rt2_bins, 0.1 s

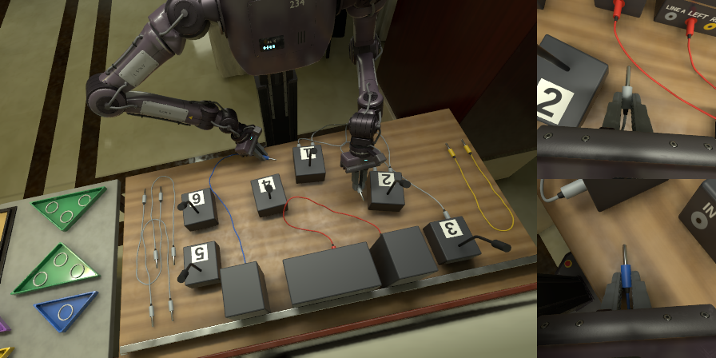R 189 -114 15, 24 44 -87, 88 -47 0, 13. L 426 162 97, 46 -7 -88, 7 -99 11, 12. Base. Camera 803 -125 976, -47 1 -88, 19 98 -9

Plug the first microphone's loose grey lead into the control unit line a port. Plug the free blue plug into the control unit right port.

0 128 128 128 128 128 128 255 143 118 122 128 126 126 255 128 128 128
